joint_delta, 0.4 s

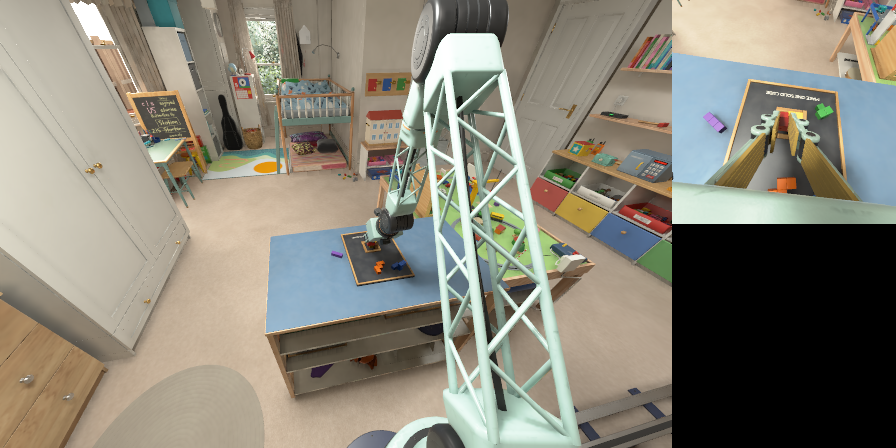R joints 12 46 127 -14 -30 3, 826 -126 95, 61 0 -79, 0 -100 0, 17. Torso joints 154. Camera 65 193 816, 77 -15 -62, -19 -98 0

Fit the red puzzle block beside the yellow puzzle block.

R500510499503491496483
